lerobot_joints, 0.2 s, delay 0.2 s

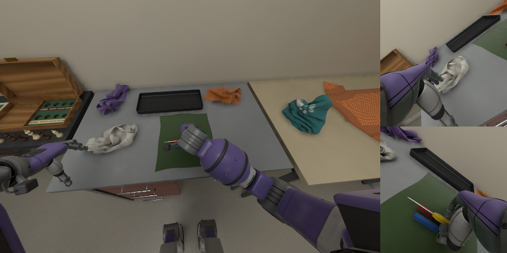R joints 38 16 -50 113 -5 -88 50, 424 -13 822, 0 0 -100, 100 2 0, 5, tips 18 33 106, 18 60 107, 6 45 65, -11 42 57. L joints -20 45 37 139 48 -69 16, 315 359 925, 0 0 -100, -100 0 0, 96, tips 15 12 123, 21 -106 124, 4 -106 125, -13 -107 122. Torso joints 464. Base. Head -5 55. Camera 143 -6 1341, 57 -5 -82, -9 -100 0
{"right_j1.pos": 38.1, "right_j2.pos": 15.9, "right_j3.pos": -49.7, "right_j4.pos": 113.3, "right_j5.pos": -5.5, "right_j6.pos": -87.7, "right_j7.pos": 50.5, "right_grip.pos": 5, "right_thumb_x.pos": 17.5, "right_thumb_y.pos": 32.7, "right_thumb_z.pos": 106.2, "right_index_x.pos": 18.1, "right_index_y.pos": 60.2, "right_index_z.pos": 107.3, "right_middle_x.pos": 6.5, "right_middle_y.pos": 44.6, "right_middle_z.pos": 64.7, "right_ring_x.pos": -10.6, "right_ring_y.pos": 42.3, "right_ring_z.pos": 57.5, "left_j1.pos": -20.1, "left_j2.pos": 44.9, "left_j3.pos": 37.0, "left_j4.pos": 139.3, "left_j5.pos": 48.3, "left_j6.pos": -69.0, "left_j7.pos": 16.0, "left_grip.pos": 100, "left_thumb_x.pos": 15.0, "left_thumb_y.pos": 12.0, "left_thumb_z.pos": 123.1, "left_index_x.pos": 21.1, "left_index_y.pos": -105.7, "left_index_z.pos": 124.2, "left_middle_x.pos": 4.0, "left_middle_y.pos": -106.2, "left_middle_z.pos": 125.3, "left_ring_x.pos": -12.6, "left_ring_y.pos": -106.9, "left_ring_z.pos": 121.5, "t1.pos": 464.4, "forward.pos": 0.0, "left.pos": 0.0, "turn_left.pos": 0.0, "pan.pos": -4.9, "tilt.pos": 54.9}

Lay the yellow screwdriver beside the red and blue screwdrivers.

{"right_j1.pos": 37.7, "right_j2.pos": 16.1, "right_j3.pos": -50.2, "right_j4.pos": 112.0, "right_j5.pos": -5.9, "right_j6.pos": -86.1, "right_j7.pos": 51.4, "right_grip.pos": 0, "right_thumb_x.pos": 17.5, "right_thumb_y.pos": 35.0, "right_thumb_z.pos": 104.9, "right_index_x.pos": 18.3, "right_index_y.pos": 56.9, "right_index_z.pos": 106.0, "right_middle_x.pos": 6.5, "right_middle_y.pos": 44.7, "right_middle_z.pos": 64.7, "right_ring_x.pos": -10.6, "right_ring_y.pos": 42.4, "right_ring_z.pos": 57.4, "left_j1.pos": -20.1, "left_j2.pos": 44.9, "left_j3.pos": 36.9, "left_j4.pos": 139.2, "left_j5.pos": 48.3, "left_j6.pos": -68.9, "left_j7.pos": 16.0, "left_grip.pos": 100, "left_thumb_x.pos": 15.0, "left_thumb_y.pos": 12.0, "left_thumb_z.pos": 123.1, "left_index_x.pos": 21.1, "left_index_y.pos": -105.7, "left_index_z.pos": 124.2, "left_middle_x.pos": 4.0, "left_middle_y.pos": -106.2, "left_middle_z.pos": 125.3, "left_ring_x.pos": -12.6, "left_ring_y.pos": -106.9, "left_ring_z.pos": 121.5, "t1.pos": 464.7, "forward.pos": 0.0, "left.pos": 0.0, "turn_left.pos": 0.0, "pan.pos": -4.9, "tilt.pos": 54.9}
